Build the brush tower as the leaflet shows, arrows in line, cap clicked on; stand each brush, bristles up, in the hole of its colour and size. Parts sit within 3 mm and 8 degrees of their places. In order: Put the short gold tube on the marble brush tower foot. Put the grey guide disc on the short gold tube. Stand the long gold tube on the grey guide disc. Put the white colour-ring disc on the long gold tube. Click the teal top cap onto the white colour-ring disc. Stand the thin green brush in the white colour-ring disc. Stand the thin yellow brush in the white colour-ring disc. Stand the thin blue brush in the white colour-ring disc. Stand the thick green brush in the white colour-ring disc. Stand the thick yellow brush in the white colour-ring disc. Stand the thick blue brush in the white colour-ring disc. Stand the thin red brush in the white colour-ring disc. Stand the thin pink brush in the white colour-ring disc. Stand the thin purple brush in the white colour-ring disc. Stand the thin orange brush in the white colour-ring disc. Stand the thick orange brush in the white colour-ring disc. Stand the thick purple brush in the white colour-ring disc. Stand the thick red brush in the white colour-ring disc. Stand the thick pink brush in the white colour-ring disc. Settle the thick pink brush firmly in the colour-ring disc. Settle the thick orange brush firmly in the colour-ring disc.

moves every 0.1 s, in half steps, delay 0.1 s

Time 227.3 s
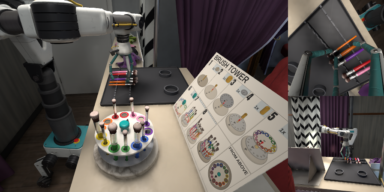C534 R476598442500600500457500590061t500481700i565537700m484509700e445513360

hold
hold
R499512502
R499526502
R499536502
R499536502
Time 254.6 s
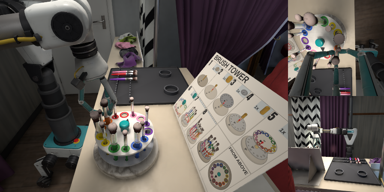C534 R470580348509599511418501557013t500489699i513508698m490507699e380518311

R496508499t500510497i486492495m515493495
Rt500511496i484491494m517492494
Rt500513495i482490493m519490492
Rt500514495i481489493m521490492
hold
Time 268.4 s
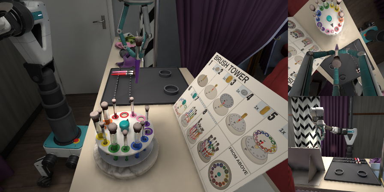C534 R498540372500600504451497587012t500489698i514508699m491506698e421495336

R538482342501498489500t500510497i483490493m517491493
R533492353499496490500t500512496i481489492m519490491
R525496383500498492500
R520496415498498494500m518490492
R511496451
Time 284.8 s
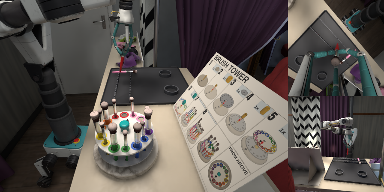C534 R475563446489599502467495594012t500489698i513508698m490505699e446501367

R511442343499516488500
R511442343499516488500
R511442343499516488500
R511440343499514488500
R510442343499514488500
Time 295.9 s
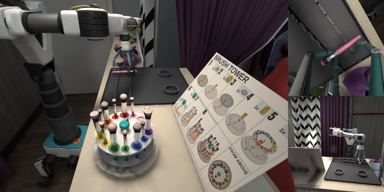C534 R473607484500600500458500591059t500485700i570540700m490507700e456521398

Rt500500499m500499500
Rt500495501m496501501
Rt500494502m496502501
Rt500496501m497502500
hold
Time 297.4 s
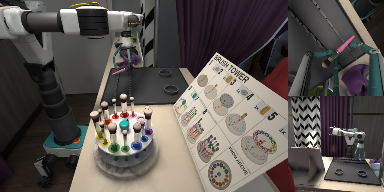C534 R472601484494600500458497591048t500485699i553531700m487508699e456519398

R463448500499500511500i490494500
R460454499499500511500i489494500
R458462499498500509500i489494500
R460466499498500509500i489494500
R461472501498500509500i490494500
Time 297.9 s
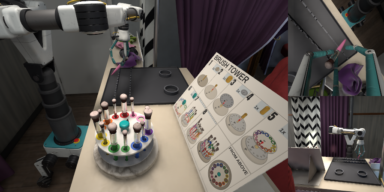C534 R464591483487599499458495591035t500485699i536521700m487508699e456515397

R465476502i489494500
R467482501500500506500i489494500
R471486500500500506500i489494500
R477490500t500501500i499499500m501500500
R482494501t500502500i501501500m502499500
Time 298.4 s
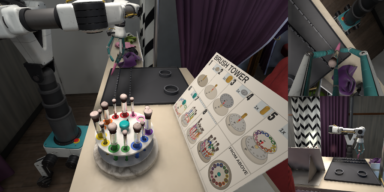C534 R458587483482598499459493591022t500485699i519511700m487508699e456514396

R486496502t500500501i498499500m501500500
R490496503t500499500i495497500
Rm499500500
Rt500501499i499499499m501499499
hold
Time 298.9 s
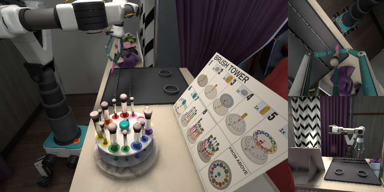C534 R455586483481598499459493591019t500485700i515509700m487507699e456514396

hold
R499500502t500504499i498499499m503498499
R501498502t500502501i497499501m501500501
R505484503t500499501m498501501
R511466503t500502499i497498499m503498499
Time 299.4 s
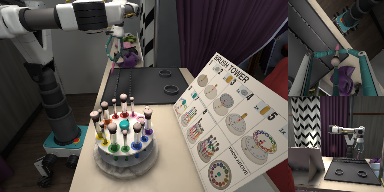C534 R455586483481598499459493591016t500487699i515509699m489506699e456514396

R526446503t500508497i491494496m510494496
R541436505t500510496i489493495m513493495
R559440504
R568452506t500509497i488493495m512493495
R564466505m513492495
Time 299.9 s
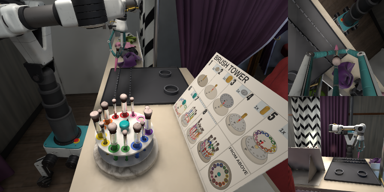C534 R461578483481598499459493591013t500489698i513508699m490506699e455510397

R551478504t500509497i487493495
R530486504
Rt500510496m514492494
Ri486492494
Rm515492493
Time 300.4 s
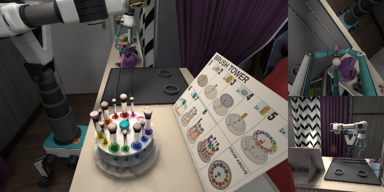C534 R471573484481598499459493591013t500489698i513508699m490506699e455508401

hold
Rt500511497i485491494m516492494
R499496498t500511496
R503492480499496498500t500512496i484491493m516491493
R509484458501490498500i483491493m517491493
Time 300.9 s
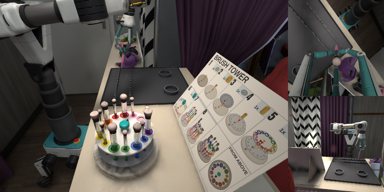C534 R471573484481598499459493591012t500489698i513508698m490506698e455508400

R515474423501482498500
R522464394503476497500i483490493m518490492
R527456368503472495500t500513496i482490493
R529452354503468495500
R529448346503466495500
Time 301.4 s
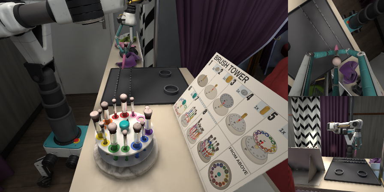C534 R474569469483599499449492585012t500489698i513508698m490506698e453505388

R530448344503464495500
R530448344503464495500
R532448343502466493500e442464392
R532448343502466493500e437462397
R532446343504466493500e435466402
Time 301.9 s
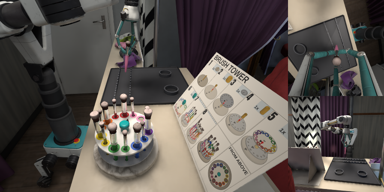C534 R481559439488599498430493571012t500489698i513508698m490506698e445502365

R530446344505464495500e434478408
R532448341505464495500e433472417
R532448341502464493500e433474425
R530446342502466493500m519491492e437482433
R530446344502466493500e444492441
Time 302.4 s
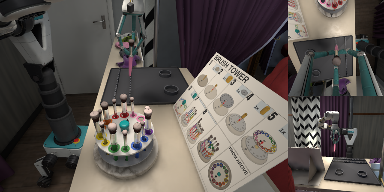C534 R488550408492600499415494553012t500489698i513508698m490506698e432495347

R532448341502466493500e448494448
R532450341502464493500
R530454342502466493500
R529462353503468495500
R524472366503470495500
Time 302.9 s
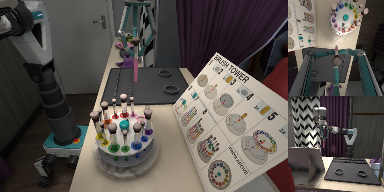C534 R495540377497600501405497532012t500489698i513508699m490506698e422494337

R520484395503476495500
R513490421501482498500
R508494454
R502496479
hold
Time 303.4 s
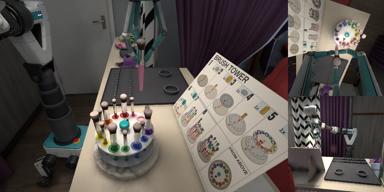C534 R500537357498600503402498517012t500489698i513508699m490506698e419494334

hold
R496496501499500498500
hold
hold
R495520497
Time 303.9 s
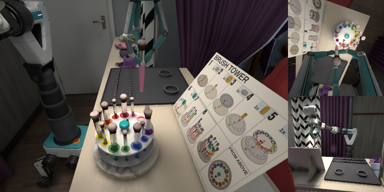C534 R500537355499600502401498516012t500489698i513508699m490506698e419494334

R494548493498500499500
R492588488
R492612486
R491620490499500498500
R495616495e483546476
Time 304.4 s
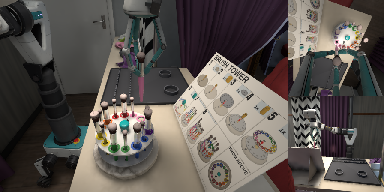C534 R499548354499600501401499517012t500489698i513508699m490506698e417499331

R496602499
R497592503
R497582503t501511495m520490491
R497574503
R499564502
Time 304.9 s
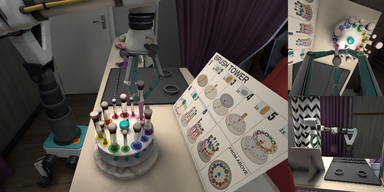C534 R499568353500600501401500516012t500489698i513508699m490506698e414507327

R499556502
R497550503
R497542503
R495530504499500498500
R495516504497500497500t501511497i481491492
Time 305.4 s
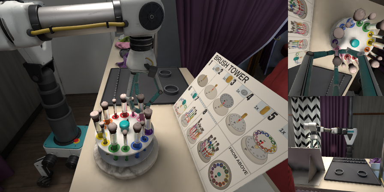C534 R499580353500600501401500516012t500489698i513508698m490506698e414511326

hold
hold
R499504502
hold
hold
Rt500506499i490495497m510495497
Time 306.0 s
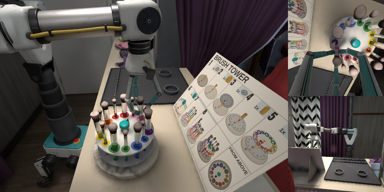C534 R499581353501600500401501516012t500489698i513508698m491506698e413512325

Rt500499500i500500501m500500501
Ri501500500m499500500
Rt500499500i501500500m499501500
R497496503t500498500i501501499m498501499
R497490503t500497500i502501500m498502500
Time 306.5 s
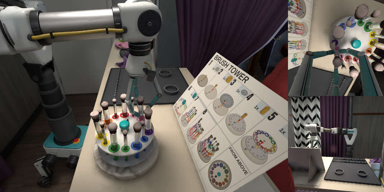C534 R499582353501600500401501516016t500487698i515509699m489507698e413512325

R497476503t500490500i508504500m491505500
R499456502t500485501i512507501m486508501
R499428502t500481501i515509501m483509501
R499402502t500483501i514508501m485508501
R497380503i508505500
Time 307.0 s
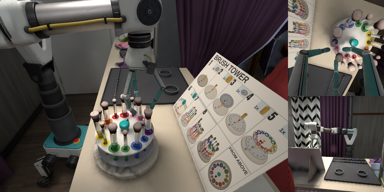C534 R499576353501600500401501517055t500466699i530518700m472517699e413510326

R497366503t500495500i503502500m495503500e513448517
R497368503e514448519
R497380503e509452518
R497406505
R499432502
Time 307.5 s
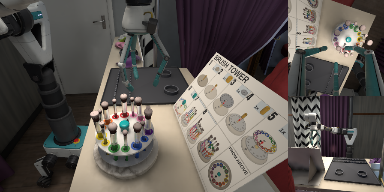C534 R499552353501600500401501516070t500459699i536521700m464521699e414501328

R499458502
hold
hold
R497494503
hold
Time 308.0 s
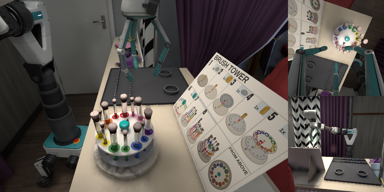C534 R499546353501600500401501516070t500459699i536521700m464521699e415498330

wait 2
R494514500501506498500t500503500i497498500m502499500
R489534499501514496500t500508500i493495500m507496500
R482562495502524493500t500501500i499499500m501499500
R477580494504530491500t500510498i487493497m513493497
R482588495502526491500t500503500i497499500m502499500
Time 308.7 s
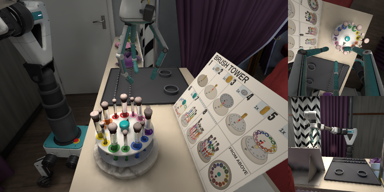C534 R498550353503600500402503522059t500464700i531518700m468518700e413500328

R489586499502518493500t500504501i496498501m503498501
R497584503t500504500i494496500m506496500
R501584504t500519495i476486492m524486493
R503584503t500504499i497498499m504498499
R503582503500502500500t500494502i510506502m491505502e496526495
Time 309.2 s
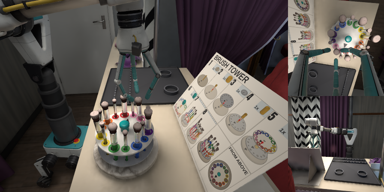C534 R497567352507600501406506533028t500476698i516509697m483510697e408508323

R503574503t500490503i516509504m485508504
R503558503t500496501i507504502m493504502
R499536502m499501500
Rm501500500
hold
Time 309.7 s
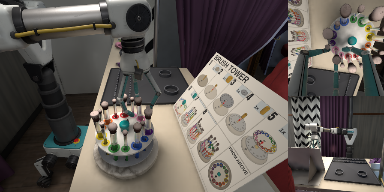C534 R497581352507600501406506534048t500470700i526515700m474515700e408512322

hold
hold
Rt500503500i497498500m502498500
Rt500508500i492495500m507496500
Rt500512500i489493500m510494500
Rt500507500i494497499m506497500
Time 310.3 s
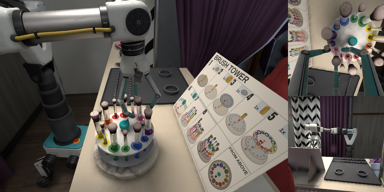C534 R497582352507600501406506534039t500474699i523513700m477513699e408512322

R499498502t500502500i497498499
Rt500502500i497499500m502499500
Rt500502500i499499500
Ri499499500
hold
Rt500501500i498499500m501499500
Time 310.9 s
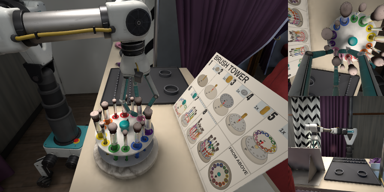C534 R497582352507600501406506534021t500483699i514508699m485509699e408512322

Rt500502500m502499500
hold
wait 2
Rt500503500i498499500m502498500
Rt500505500i496498500m504497500
Rt500501500m500499500
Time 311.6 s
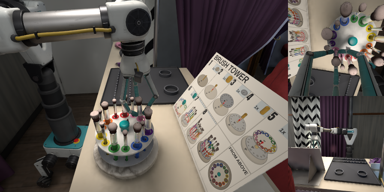C534 R497582352507600501406506534017t500486700i513507699m487508700e408512322

Rt500505498i493495497m508495497
Rt500512495i485491493m516491493
Rt500517493i480488490m522488490
Ri481489491
hold
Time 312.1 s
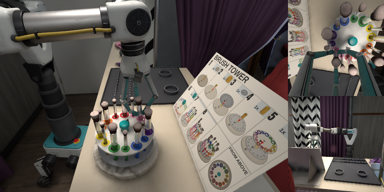C534 R497582352507600501406506534012t500488699i511506699m488507699e408512322

Rt500514495
Ri481488491
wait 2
R499492502
R501490502501500502500
R502490501501500504500
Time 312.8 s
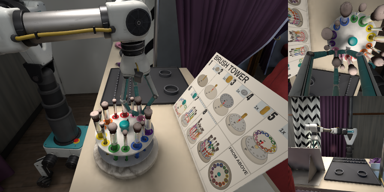C534 R497582352507600501406506534012t500488698i511506699m488507699e408512322

R505492503502500508500
R506496500503500510500
R506496500503500512500
R506498500503500512500
R504496501505500509500
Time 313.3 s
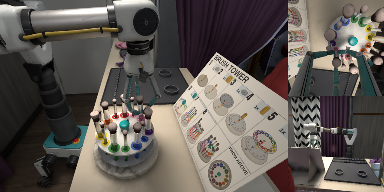C534 R498581352501600503406500534012t500488698i511506699m488507699e411512324

R502498501
hold
hold
R499496502
hold
Ri480489491
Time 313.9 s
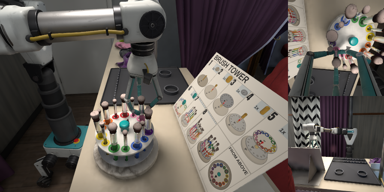C534 R499581352498600505406496534012t500488698i511506699m488507699e414512326

hold
R496500501
R496504501
R494504502498500499500
R495502504
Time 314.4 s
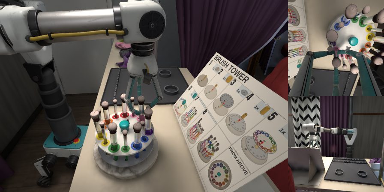C534 R499581351498600505406496534012t500488698i510507699m488507699e414512326

hold
hold
hold
R497498503t500510496i485491493m517491493
Rt500503499i495497498m506497498
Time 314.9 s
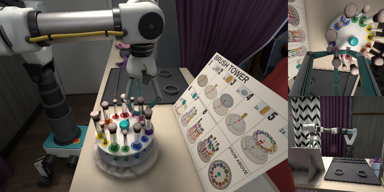C534 R499582352498600504406497534012t500488698i510507699m488507699e413512326

Rt500499500i500501500m499500500
Rt500499500i501501500m499501500
R499496502t500499500i501501500m499501500
R499492502t500498500i502501500m498501500
R499472502t500494500i505503500m495502500
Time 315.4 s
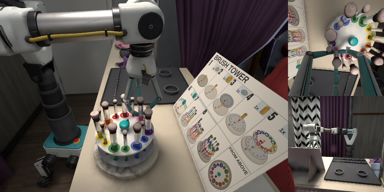C534 R499582352498600504406497534017t500486699i513508699m486508700e413512326

R499446502t500488500i510505500m491505500
R497408503t500488501i511506500m490506500
R490382501500502500500t500492501
R462382496500514500500
R426404488501530502500m499500500
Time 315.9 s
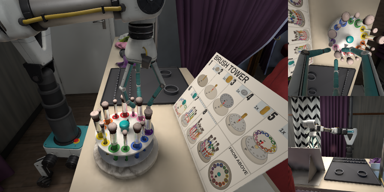C534 R498569351499600504406497535045t500472700i525515699m475515700e413508326

R383440477501546504500t500499500e404490448
R359470472504556505500e381508438
R366502474504552505500
R391528483504542505500
R429554493501528504500
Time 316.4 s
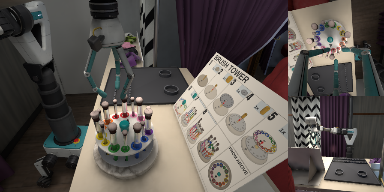C534 R477560347499600506421496561046t500470700i525515699m474515700e397507318

R463572502
R483582507501506502500
R492586509
R496578507
R496566507
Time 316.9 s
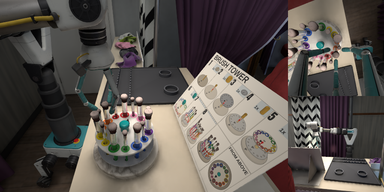C534 R471574347498600506426494567046t500470700i525515699m474515700e389512314

R495542505
hold
hold
R499500502
hold
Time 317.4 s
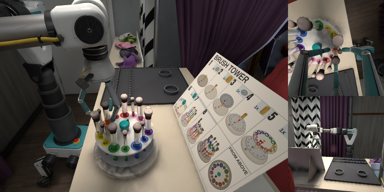C534 R470582347498600506426494567046t500470700i525515699m474515700e388515313

hold
Rt500503500i498499500m503499500
Rt500509500i493496500m508496500
Rt500512500i490494500m511494500
Rt500506500i490494500m509494500
Rt500506500i496497500m505497500
Rt500502500
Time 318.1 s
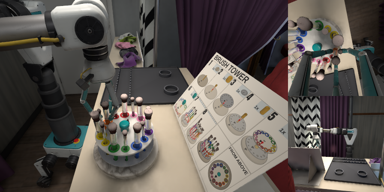C534 R470582347498600506426494567023t500482700i516509699m485509700e388515313

Rt500503499i500500499m502499499
Rt500501500i499499500m501500500
hold
Rt500501500m501499500
Ri499500500
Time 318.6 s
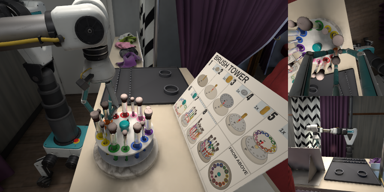C534 R470582347498600506426494567017t500485700i514508699m487508700e388515313

hold
Rt500501500m502499500
hold
hold
Rt500503499i497498499m503498499
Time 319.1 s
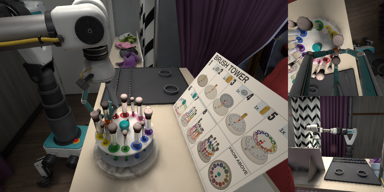C534 R470582347498600506426494567016t500486700i513508699m488507700e388515313

Rt500507497i492495497m508495496
Rt500511496i487493495m514492494
Ri486492494m514492494
Rt500510497
Ri486492495m514491495
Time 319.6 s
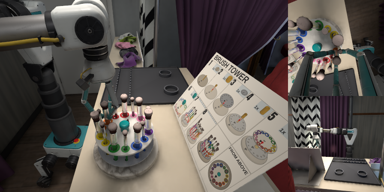C534 R470582347498600506426494567013t500488698i512507699m489506699e388515313

Rm514491494
hold
hold
R497494505498500499500
R498490507496500499500
R498490509493500498500
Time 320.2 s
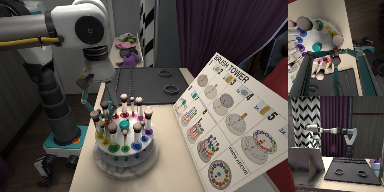C534 R470582347498600506426494567013t500488699i512507699m489506699e388515313

R499492511491500498500
hold
R498496509
hold
hold
